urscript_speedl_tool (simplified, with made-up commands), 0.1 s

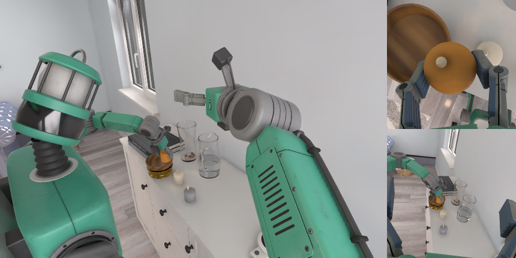R 22 149 516, -32 7 95, 95 4 32, 116. L -171 611 1037, 19 90 39, 90 0 -43, 51. Camera 1555, -2 42 91, 100 5 0

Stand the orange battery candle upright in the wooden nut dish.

right: speedl(in_tool([0.001, -0.003, 0.005, 0.00, 0.00, 0.00]), a=5)
right: rq_move(0)
left: speedl(in_tool([0.050, -0.188, 0.107, -0.08, -0.02, 0.16]), a=5)
left: rq_move(159)
